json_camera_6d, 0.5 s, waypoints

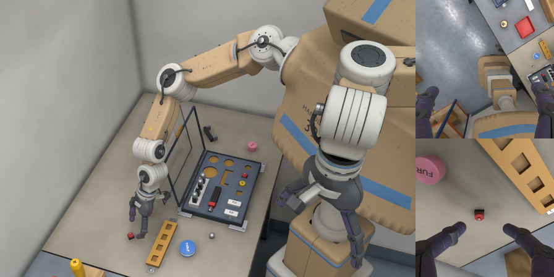R -226 276 1436, -30 76 57, 41 64 -64, 52, tips 0 -34 146, 0 34 147. L 172 141 714, -1 71 71, -66 -53 53, 126, tips 0 75 146, 0 -74 147. Base. Camera 1275, -1 -70 -71
{"right": {"position": [-0.226, 0.276, 1.436], "rotation": [0.861, -0.048, 0.507, 0.415, 0.643, -0.643], "gripper": 0.052, "thumb": [0.000, -0.034, 0.146], "index": [0.000, 0.034, 0.147]}, "left": {"position": [0.172, 0.141, 0.714], "rotation": [-0.754, 0.460, -0.468, -0.657, -0.534, 0.532], "gripper": 0.126, "thumb": [0.000, 0.075, 0.146], "index": [0.000, -0.074, 0.147]}, "base": [0.000, 0.000, 0.000]}

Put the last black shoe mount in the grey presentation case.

{"right": {"position": [-0.246, 0.285, 1.448], "rotation": [0.862, -0.030, 0.507, 0.403, 0.649, -0.646], "gripper": 0.052, "thumb": [0.000, -0.035, 0.146], "index": [0.000, 0.034, 0.147]}, "left": {"position": [0.172, 0.141, 0.714], "rotation": [-0.754, 0.461, -0.468, -0.657, -0.535, 0.532], "gripper": 0.126, "thumb": [0.000, 0.075, 0.146], "index": [0.000, -0.074, 0.147]}, "base": [0.000, 0.000, 0.000]}
